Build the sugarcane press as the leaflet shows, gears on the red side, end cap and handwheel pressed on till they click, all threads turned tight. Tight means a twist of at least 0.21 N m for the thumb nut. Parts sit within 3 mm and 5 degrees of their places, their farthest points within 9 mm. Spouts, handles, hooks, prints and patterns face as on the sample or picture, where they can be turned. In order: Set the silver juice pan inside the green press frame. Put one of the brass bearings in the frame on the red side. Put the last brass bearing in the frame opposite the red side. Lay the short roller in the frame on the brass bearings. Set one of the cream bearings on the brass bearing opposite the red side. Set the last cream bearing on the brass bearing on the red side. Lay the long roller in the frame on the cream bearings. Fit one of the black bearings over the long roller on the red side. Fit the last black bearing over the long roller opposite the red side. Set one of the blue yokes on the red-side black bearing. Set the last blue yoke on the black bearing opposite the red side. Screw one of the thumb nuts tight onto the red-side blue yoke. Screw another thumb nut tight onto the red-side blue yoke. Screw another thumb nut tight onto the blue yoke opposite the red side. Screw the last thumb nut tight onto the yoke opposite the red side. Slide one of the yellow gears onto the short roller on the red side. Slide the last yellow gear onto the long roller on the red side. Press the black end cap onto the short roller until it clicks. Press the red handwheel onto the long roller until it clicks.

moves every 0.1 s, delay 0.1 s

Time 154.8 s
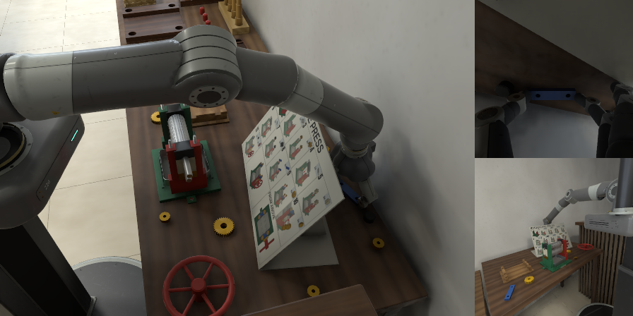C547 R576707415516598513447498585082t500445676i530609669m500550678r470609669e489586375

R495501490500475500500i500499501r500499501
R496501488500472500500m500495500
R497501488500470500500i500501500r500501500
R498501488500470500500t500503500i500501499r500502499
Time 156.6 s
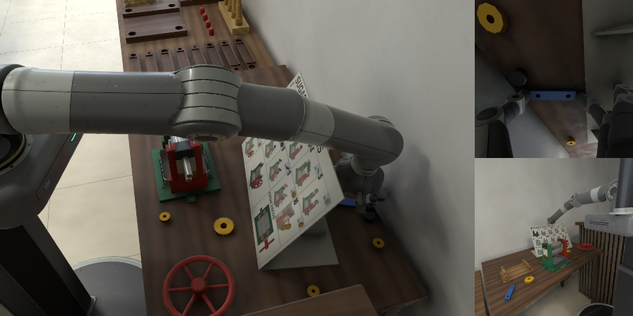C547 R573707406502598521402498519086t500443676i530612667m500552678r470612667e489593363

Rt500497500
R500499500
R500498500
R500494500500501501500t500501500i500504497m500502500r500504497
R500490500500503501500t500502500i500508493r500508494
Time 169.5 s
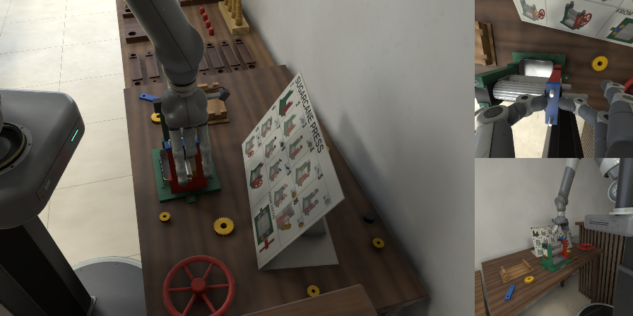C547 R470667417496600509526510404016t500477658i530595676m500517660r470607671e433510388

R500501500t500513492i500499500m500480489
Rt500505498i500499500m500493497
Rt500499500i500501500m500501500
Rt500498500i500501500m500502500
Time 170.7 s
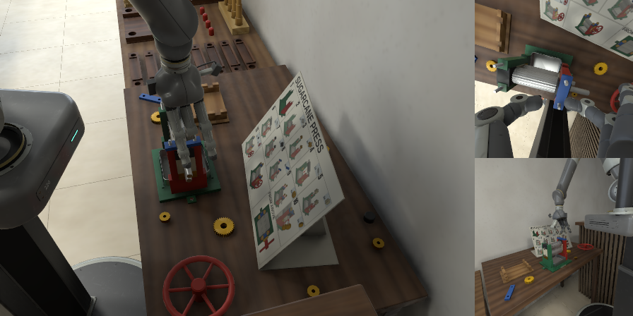C547 R466655424495600507547508412036t500469658i530620661m500528660r470618663e424506385

R476493543499474500500r500505496
R476500543499475499500i500501499r500505496
R477504542499475499500i500504497r500505496
R480506542500475499500r500504496
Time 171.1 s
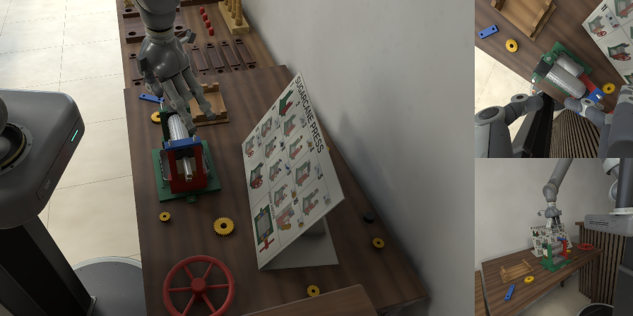C547 R455652442495600503578506437035t500470658i530622660m500528660r470621660e420506390

R483508541500474500500i500502498r500503497e512511521
R484510540500474500500r500503497e513513523
R485512539501475499500r500504496e511515525
R486515539501475499500
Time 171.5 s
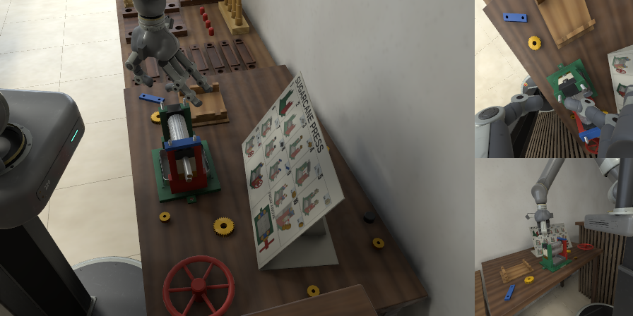C547 R448656460495600500596505472035t500470658i530625657m500528660r470621660e425511400

R487517538501475499500
R487519537501475498500r500503497
R487521535501475498500
R486522535501475499500
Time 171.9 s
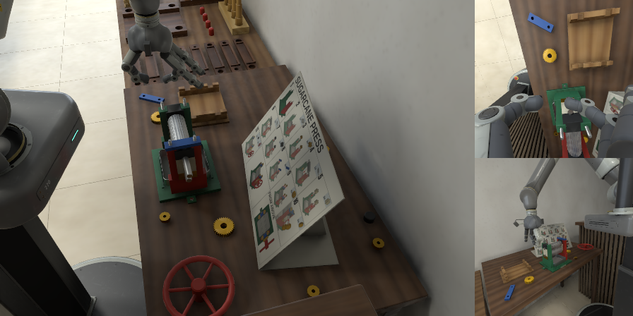C547 R443663475497600499600503506035t500470658i530625657m500528660r470621660e429519413

R487522535501475499500
R487523535501475499500r500503497
R486525534502475499500
R485527534502475499500
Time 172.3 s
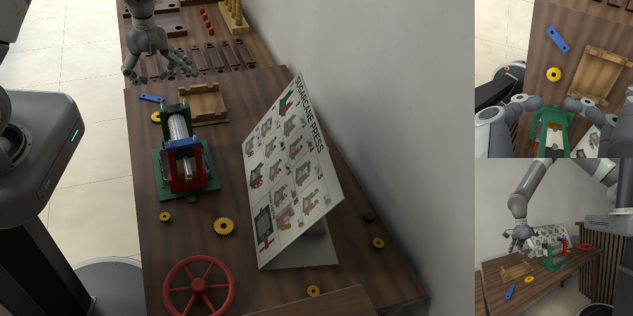C547 R436674493499600498588502548035t500470658i530625657m500528660r470620661e432530426

R485529535502475499500r500503497
R486531535502475499500
R487534533502475499500r500503497
R487537531502475499500r500503497
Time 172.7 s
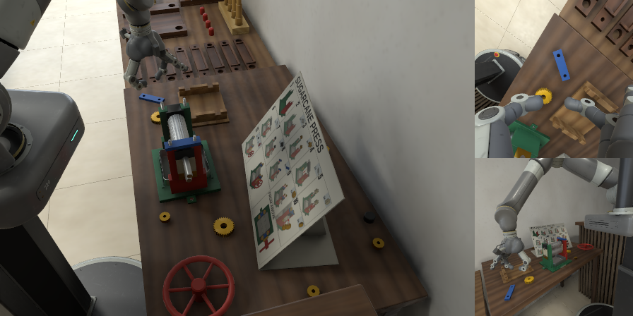C547 R431686506500600499567500575035t500470658i530625657m500528660r470619662e432545439

R490535525502479499500r500506494
R493531517502484499500
R497522509502490500500
R499514503502494500500
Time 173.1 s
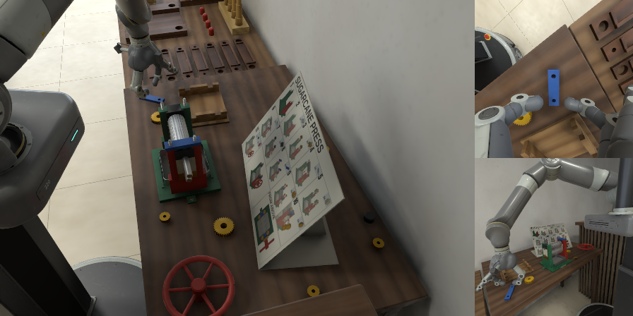C547 R426701518501600501539499592035t500470658i530625657m500528660r470618663e432561448

R500507500
R500504500501499500500
R500501500
hold
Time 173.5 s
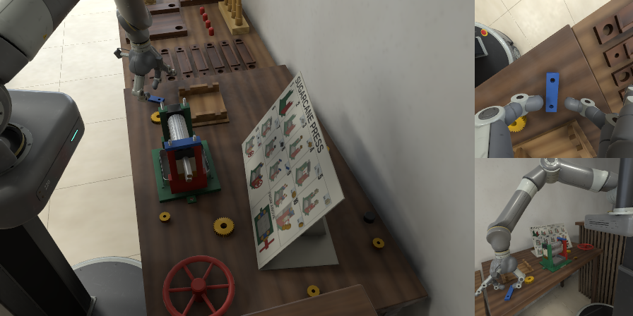C547 R426706519501600503534497594035t500470658i530625657m500528660r470619662e432565449

hold
hold
hold
R500500499
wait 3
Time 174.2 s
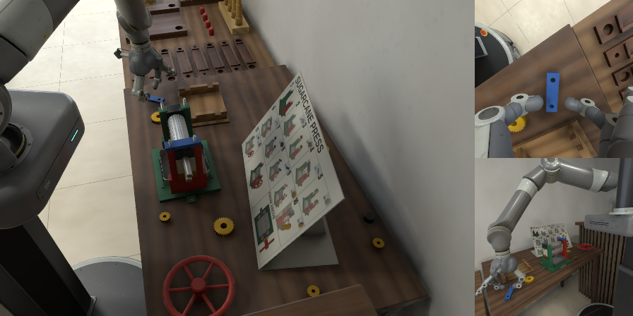C547 R426706518501600503534497594035t500470658i530625657m500528660r470619662e432565449

R499505499
R499510498499499500500
R499512499
R500511500
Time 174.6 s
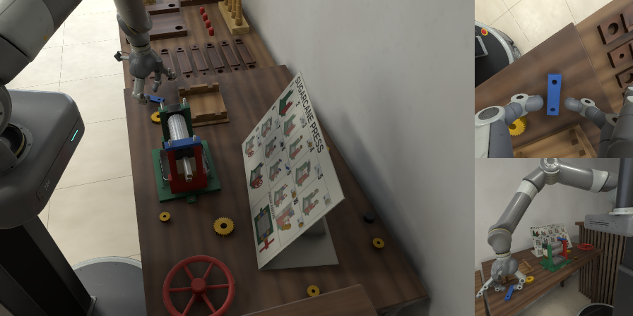C547 R426709518501600502533498594035t500470658i530625657m500528660r470619662e432566450

R500509500
R500505500
R500503500
R500502499
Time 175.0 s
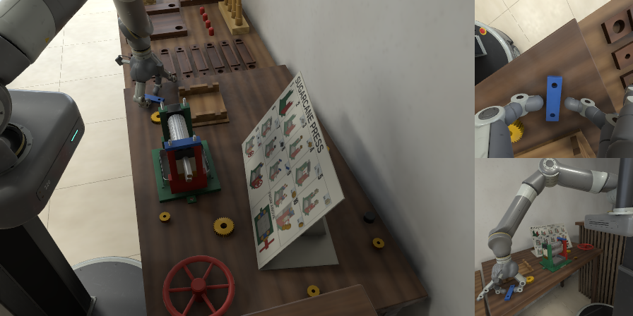C547 R426712518501600502533498594035t500470658i530625657m500528660r470619662e432569451

hold
R500501500
hold
Rt500500501
Rt500504501m500496500
Rm500495500
Rt500504500m500495500
